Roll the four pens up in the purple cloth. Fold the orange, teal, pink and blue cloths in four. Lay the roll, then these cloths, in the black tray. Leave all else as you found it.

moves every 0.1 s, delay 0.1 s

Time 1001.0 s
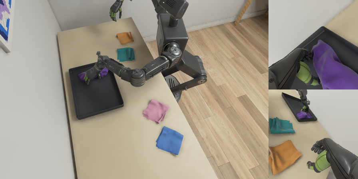C559 R459721567500600500433500426041t515519624i521575625m504575625r488576622l472578609e535690628 L419759432499600500595501532076t515499624i521408625m504408625r487408622l473406608e503699392

L498499507500501500500
L498499506500501500500
L499499507
L499499507500501500500
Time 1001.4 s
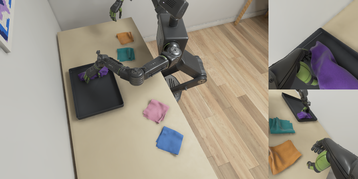C559 R459721567500600500433500426041t515519624i521575625m504575625r488576622l472578609e535690628 L418759435499600500595501531076t515499624i521408625m504408625r487408622l473406608e502699394

L498499507
L498499507500501500500
L498499506
L499499505
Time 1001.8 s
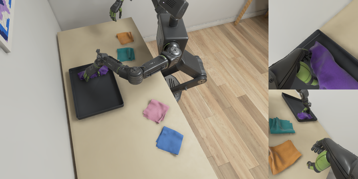C559 R459721567500600500433500426041t515519624i521575625m504575625r488576622l472578609e535690628 L417759438499600499596501530076t515499624i521408625m504408625r487408622l473406608e500699397

L499500503
L500500501500501501500
hold
L501499500i500500501
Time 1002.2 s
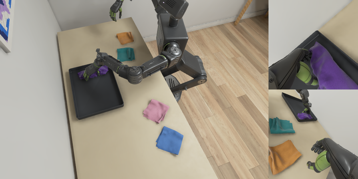C559 R459721567500600500433500426041t515519624i521575625m504575625r488576622l472578609e535690628 L416759439498600499596502529076t515499624i521408625m504408625r487408622l473406608e499700397

hold
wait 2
Li500500499
hold
Li500500499
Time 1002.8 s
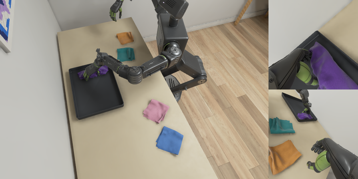C559 R459721567500600500433500426041t515519624i521575625m504575625r488576622l472578609e535690628 L416759439498600499596502529076t515499624i521408626m504408625r487408622l473406608e499700397

hold
hold
L501499501
L500499502
L499499505501499500500
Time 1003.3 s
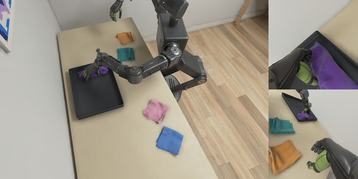C559 R459721567500600500433500426041t515519624i521575625m504575625r488576622l472578609e535690628 L416759440498600499596502529076t515499624i521408625m504408625r487408622l473406608e499700397

L498499506i500500501
L498499507e494497508
L498499507500499500500
L499499506i501501500
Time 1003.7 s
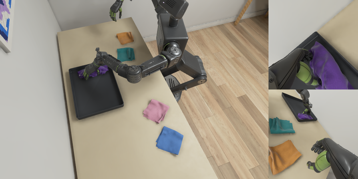C559 R459721567500600500433500426041t515519624i521575625m504575625r488576622l472578609e535690628 L415759442499600500595501530076t515499624i520407626m504408625r487408622l473406608e498699399

L500500504
L500499501
hold
hold
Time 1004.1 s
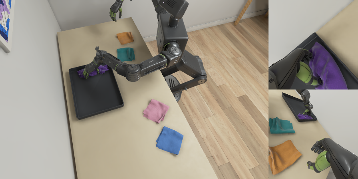C559 R459721567500600500433500426041t515519624i521575625m504575625r488576622l472578609e535690628 L415759444499600500595501531076t514499624i521408626m504408625r487408622l473406608e497699401

Lt501499500
L501499499
L502499496
L503499493
L504499490
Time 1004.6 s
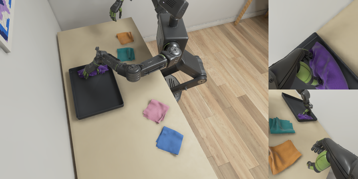C559 R459721567500600500433500426041t515519624i521575625m504575625r488576622l472578609e535690628 L415759443499600500595501531075t515498624i521408626m504408625r487408622l473406608e497699401

L505499488
L506499487
L506498487
L506497487
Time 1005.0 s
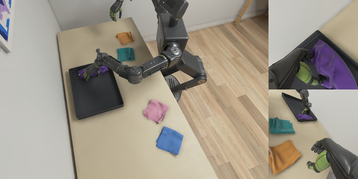C559 R459721567500600500433500426041t515519624i521575625m504575625r488576622l472578609e535690628 L417759438498600500595501530075t515498624i521408626m504408625r487408622l473406608e500699396

L506496487
L507491487
L508485489499501500500t500498500r501505500l500505502
L509480492499502501500t500493501i499502500m500502500r501501500l500503501
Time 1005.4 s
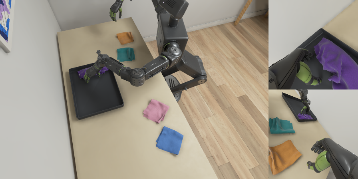C559 R459721567500600500433500426041t515519624i521575625m504575625r488576622l472578609e535690628 L419757433498600500595502530075t515498624i521408626m504408625r487408622l473406608e503699393

L510478495t500499500i499500500m501500500r500501500l500501501e509489492
L510477497500501501500t500495500i500502500m500502500e509487493
L510476500500502501500t500502500i500499500m500500499r500502500l500499500
L513476502500502501500t500497500i500502500m500502500
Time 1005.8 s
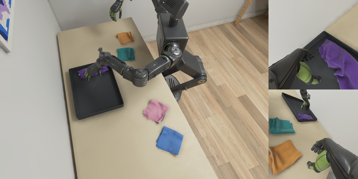C559 R459721567500600500433500426041t515519624i521575625m504575625r488576622l472578609e535690628 L424746431497600499596503528069t515493625i521409626m504409625r487410622l473409608e508693388

L515476505500502501500t500501500i500499500m500501500r500502500l500502501
L517478506500502501500t500495500i500502500
L518480506t500499500i500504500m500503500r500502500
L515485505500502500500t500497500i500502500m500501500
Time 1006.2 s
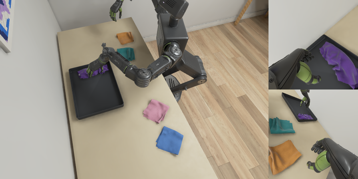C559 R459721567500600500433500426041t515519624i521575625m504575625r488576622l472578609e535690628 L430738433495600499597505525067t515492625i521410626m504410625r487412622l473411609e511691386

L510490503t500501500m500501500r500501500
L506495502t500498500i500501500m500501500
Lt500501500i500500499
Lt500498500i500501500
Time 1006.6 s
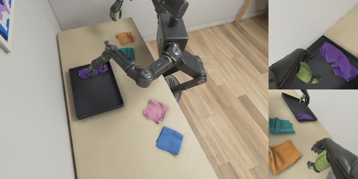C559 R459721567500600500433500426041t515519624i521575625m504575625r488576622l472578609e535690628 L433735435495600499597505524064t515491625i521412626m504412625r487413622l473411609e513689385

Lt500502500i500501500m500501500
B499499500
B496496502
B491489506
B484482509
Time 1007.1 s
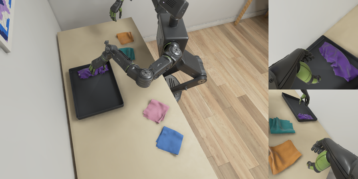C559 R459721567500600500433500426041t515519624i521575625m504575625r488576622l472578609e536690629 L434735435495600499597505524064t515492625i521414625m504413625r487413622l473411609e516689386

B478475512
B473469515
B468463518
B464459520
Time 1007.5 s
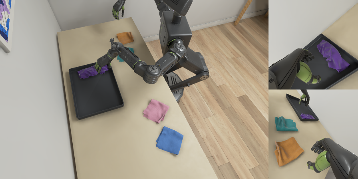C559 R465721573500600500435500424041t515519624i521575625m504575625r488576622l472578609e539690638 L445735440495600499596505527064t515493625i521414625m504413625r487413622l473411609e526689394

B461455522
B458452523
B456449525
B455447526
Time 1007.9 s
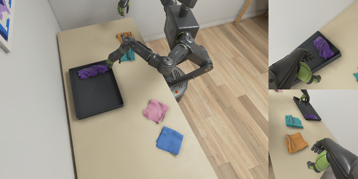C559 R476721587500600500441500420041t515519624i521575625m504575625r488576622l472578609e546690655 L464735453495600499594505534064t515493625i521414625m504413625r487413622l473411609e549689411

B455447526
B456448525
L500500499 B457449524
B459452523
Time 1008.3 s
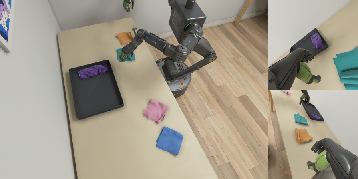C559 R488721604500600500447500415041t515519624i521575625m504575625r488576622l472578609e551690677 L486735469495600498591505541064t515493625i521414625m504413625r487413622l473411609e574689434

B461456522
B464459520
B468464518
B474469515
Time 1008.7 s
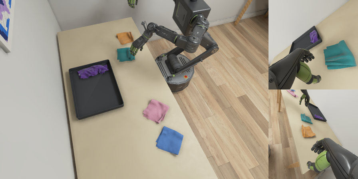C559 R498721620500600500454500411041t515519624i521575625m504575625r488576622l472578609e556690700 L506735486495600498588505547064t515493625i521414625m504413625r487413622l473411609e598689459

B479476512
L499501498500500500500 B484482509
B490489506
hold
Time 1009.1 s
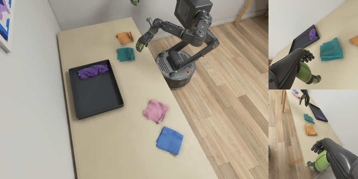C559 R502721628500600500456499410041t515519624i521575625m504575625r488576622l472578609e557690707 L514734494495600497586505550064t515493625i521414625m504413625r487413622l473411609e605689468

hold
hold
R498502493t500499500i500501500m500501500r500501500l500501500 B500500500
R496504487t500497500i500502500m500502500r500502500l500502500
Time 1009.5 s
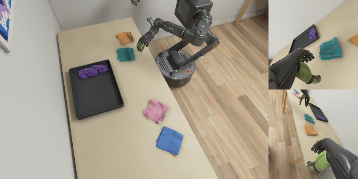C559 R502721627500600500457500410041t515519624i521575625m504575625r488576622l472578609e556689708 L515735494496600498586505551064t515493625i521414625m504413625r487413622l473411609e606689469

R493506478500501500500
R491509470501501500500t500497500i500503500m500502500r500502500l500502500
R490511467501501499500r500502500l500502500
R490511467501501499500t500498500i500502500m500502500r500503500l500503500
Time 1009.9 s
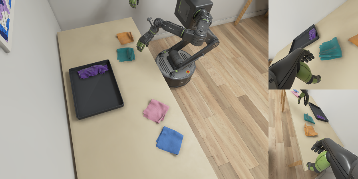C559 R499724619500600501456501410046t515516624i521577625m504577625r488578622l472580609e551686702 L515735494495600497586505550064t515493625i521414625m504413625r487413622l473411609e606689469

R490511468m500502500r500502500l500502500
R491511468500501500500t500498500i500502500m500502500r500502500l500502500e482489474
R492512469500502500500
R492513469501502500500t500498500i500502500m500502500r500502500l500501500
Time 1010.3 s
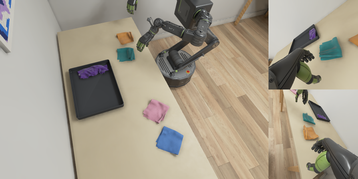C559 R494730605502600502455502411050t515514624i521579625m504580625r488580622l472582609e542681691 L515735494495600498586505550064t515493625i521414625m504413625r487413622l473411609e606689469

R493515469l500501500
R494515469500501500500
R496514474500501500500
R497512479t500499500i500501500
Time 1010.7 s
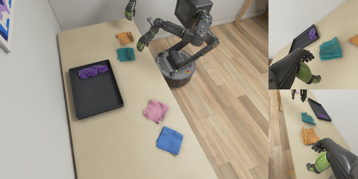C559 R490737589502600503453504412053t515513624i521581625m504581625r488582622l472584609e533680676 L515735494495600498586505550064t515493625i521414625m504413625r487413622l473411609e606689469

R498511482500501500500
R498511482501502500500m500501500r500501500l500501500e493498480
R499513482e493498478
R499512482
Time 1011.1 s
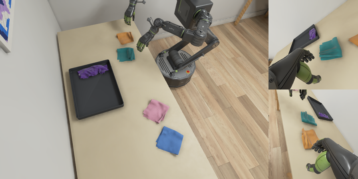C559 R489742582503600504452505413055t515512624i521582625m504581625r488582622l472584609e530680670 L515735494495600498586505550064t515493625i521414625m504413625r487413622l473411609e606689469

R500514484500501500500
R500514485
R501512489500501500500
R501508492
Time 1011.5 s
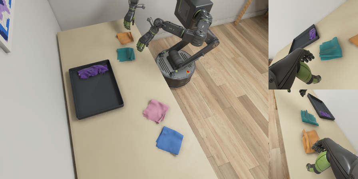C559 R488749574503600505451506413055t515512624i521582625m504582625r487583622l472585609e527682661 L515735494495600498586505551064t515493625i521414625m504413625r487413622l473411609e606689469

hold
R501500500
hold
hold
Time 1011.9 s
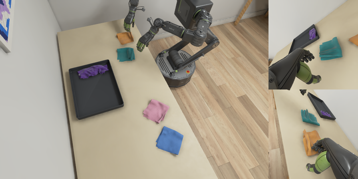C559 R488751572503600505450505414055t515512624i521582625m504582625r487583622l472585609e527683660 L515735494495600498586505550064t515493625i521414625m504413625r487413622l473411609e606689469

hold
hold
R500499502
hold
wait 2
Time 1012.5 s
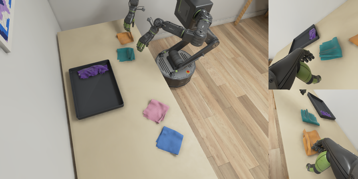C559 R488751572503600505450505414055t515512624i521582625m504582625r487583622l472585609e527683660 L515735494495600498586505550064t515493625i521414625m504413625r487413622l473411609e606689469

R501501500
R501504500
R501507501
R501509501
R501509501
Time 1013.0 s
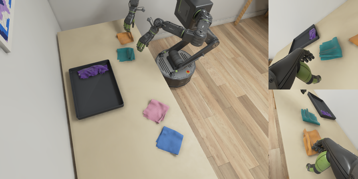C559 R488753572503600505450505414055t515512624i521582625m504582625r487583622l472585609e526684660 L515735494495600498586505550064t515493625i521414625m504413625r487413622l473411609e606689469

R501508501
R501506501
R501505501
R501504500
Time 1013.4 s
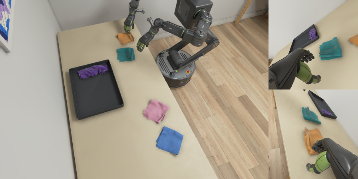C559 R488757572503600505450505414055t515512624i521582625m504582625r487583622l472585609e526685660 L515735494495600498586505550064t515493625i521414625m504413625r487413622l473411609e606689469

hold
R501501501
hold
Ri499500500
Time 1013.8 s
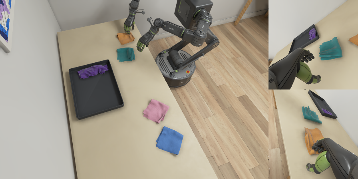C559 R488758572503600504450505413055t515512624i521582625m504582625r487583622l472585609e526686660 L515735494495600498586505550064t515493625i521414625m504413625r487413622l473411609e606689469

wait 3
R500501501i500501500
R500502501
R501502501e500497496
R501502501e500497496
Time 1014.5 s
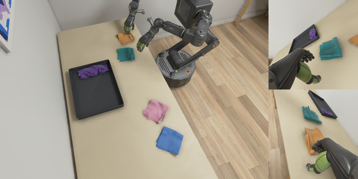C559 R488758572503600504450505413055t515512624i521582625m504582625r487583622l472585609e525686660 L515735494495600498586505550064t515493625i521414625m504413625r487413622l473411609e606689469

Ri501501501e500499498
hold
R501502501501501500500m500501501
R503501501501502500500i500502500
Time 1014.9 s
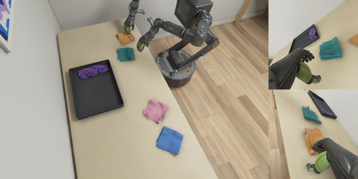C559 R488758572502600504450505414055t515512624i521581626m504582625r487583622l472585609e526685659 L515735494495600498586505550064t515493625i521414625m504413625r487413622l473411609e606689469

R505501502501503500500
R508501502501504499500
R510501502501506499500
R511501503500507500500
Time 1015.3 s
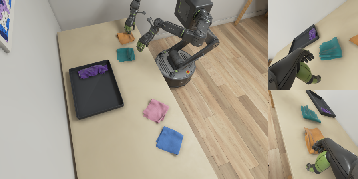C559 R490758573503600504445505416056t515512624i521583626m504583626r487583622l472585609e526683659 L515735494495600498586505550064t515493625i521414625m504413625r487413622l473411609e606689469

R511502503500507500500m500499500e501499503
R511501503501507499500e500502503
R511501503501507499500i500499499e500502502
R510501503500507500500m500499500
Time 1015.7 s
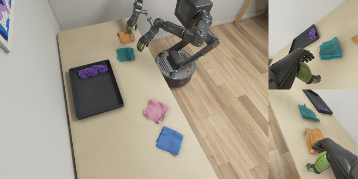C559 R494758573503600503437504423056t515512624i521583626m504583625r487583622l472585609e527681660 L515735494495600498586505550064t515493625i521414625m504413625r487413622l473411609e606689469

R510501503500508500500
R511501503500508500500m500499500
R511501502500507500500
R511501502500507500500
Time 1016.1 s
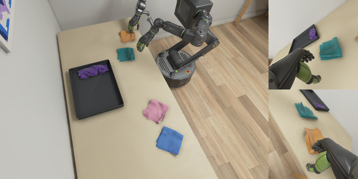C559 R498759574502600502429503430056t515512624i521583625m504582625r487583622l472585609e528681661 L515735494495600498586505551064t515493625i521414625m504413625r487413622l473411609e606689469

R510501502500508500500
R510501503500508501500i501499501
R511501502500507501500
R511501502500507500500e500497496
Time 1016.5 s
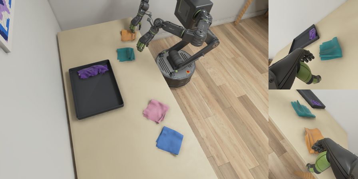C559 R502759575501600501420501439055t515512624i521582625m504582625r487583622l472585609e528680661 L515735494495600498586505550064t515493625i521414625m504413625r487413622l473411609e606689469

R511501502499507500500e500497495
R509501502500506501500i500499500
R507501502500505500500
hold
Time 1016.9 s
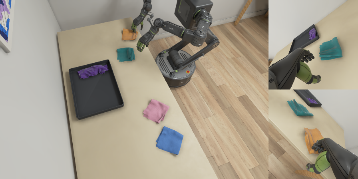C559 R505759575500600500416500446055t515512624i522582626m504582625r487583622l472585609e528679660 L515735494495600498586505550064t515493625i521414625m504413625r487413622l473411609e606689469

Ri499499500
hold
hold
R503501501499500502500
R504502502498501504500
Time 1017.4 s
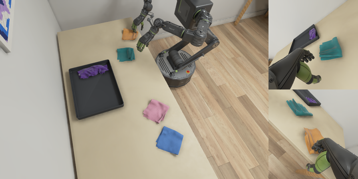C559 R506759575499600499415498447055t515512624i521582626m504582625r487583622l472585609e528679660 L515735494495600498586505550064t515493625i521414625m504413625r487413622l473411609e606689469

R506503502497503505500
R507503503496503506500i500499500
R508503503496503507500
R507503502496503508500m501499501
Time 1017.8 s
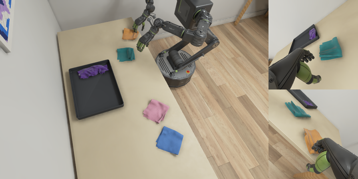C559 R508760576489599494414488451055t515512624i521582626m504582625r487583622l472585609e527682661 L515735494495600498586505550064t515493625i521414625m504413625r487413622l473411609e606689469

R507503502495503508500
R507503502495503508500
R506504502496503507500m500499500
R506504501496502507500e497509493
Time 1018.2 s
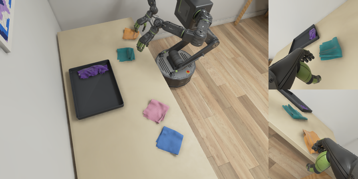C559 R510761576477597488414474456055t515512624i521582626m505583626r487583622l472585609e525687660 L515735494495600498586505550064t515493625i521414625m504413625r487413622l473411609e606689469

R506503501496502508500i501499500
R506503502496503508500m500498499
R505503502496503508500
R505503501496502508500r500499500l500499500
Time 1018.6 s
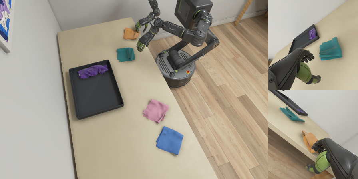C559 R511762576464592484416461461055t515512624i522582626m505582625r487583622l472585609e524692657 L515735494495600498586505551064t515493625i521414625m504413625r487413622l473411609e606689469

R504503501496502509500
R504503501496503508500m499499500
R503502501497502506500
R502501501498501505500i499499499e499506492
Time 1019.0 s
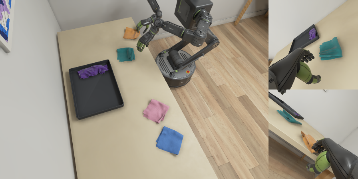C559 R512764576455587481420451466055t515512624i522582626m504581625r488582622l473584609e523697654 L515735494495600498586505550064t515493625i521414625m504413625r487413622l473411609e606689469

hold
R501500501499500501500m500501500
Ri500499500
hold
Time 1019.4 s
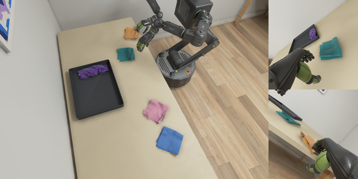C559 R512764576451585479422447467054t515512624i521581625m504581625r488582622l473584609e522699653 L515735494495600498586505550064t515493625i521414625m504413625r487413622l473411609e606689469

hold
Ri500500501
hold
R500500501
Ri500499500
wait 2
R501501500500501502500t500501500r500498500l500498500
R502501501499501504500r500497500l500497500e499513499
R503502501497501506500t500506500i500497500m500499500r500495500l500495500e499522501
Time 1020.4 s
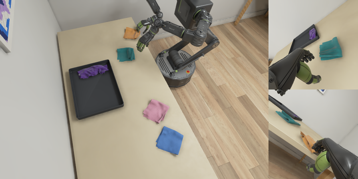C559 R512764576450584479422446467055t515512624i521582625m504582625r488582622l473584609e522699652 L515735494495600498586505550064t515493625i521414625m504413625r487413622l473411609e606689469

R503503502497502507500t500501500i500499500m501500500r500499500l500499500e500527501
R503503501497502508500t500505500i500497500m500498500r500497500l500497500e500527501
R503503502496501509500t500499500m500497500r500502500l500502500e502527501
R503502502496501509500t500504500i500497500m500499500r500498500l500499500e503527503
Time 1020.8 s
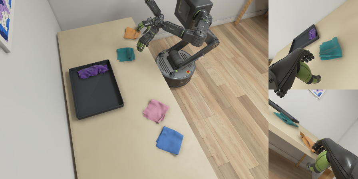C559 R513765576441578477428437471052t515515624i521583625m504582625r488578622l473580609e522710652 L515735494495600498586505550064t515493625i521414625m504413625r487413622l473411609e606689469

R502503502497501509500t500499500i500497500m500498500r500501500l500502500e505529503
R502503501497501509500t500504500i500498500m500499500r500498500l500498500e505526502
R502502501496501509500t500499500i500496500m500497500r500501500l500500499e506525502
R502502501496501509500t500504500i500498500m500499500r500498500l500497500e506524503
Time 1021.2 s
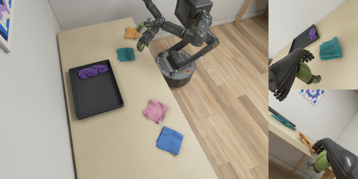C559 R514766576431568474437427475049t515517624i521582626m504580625r488578622l473580610e524721653 L515735494495600498586505550064t515493625i521414625m504413625r487413622l473411609e606689469

R502502502497501508500t500498500i500496500m500498500r500501500l500501500e507522503
R502501502497501507500t500503500i500498500m500499500r500497500l500498500e506518504
R501500502498501505500t500498500i500496500m500498500r500501500l500501500
R501500501499500503500
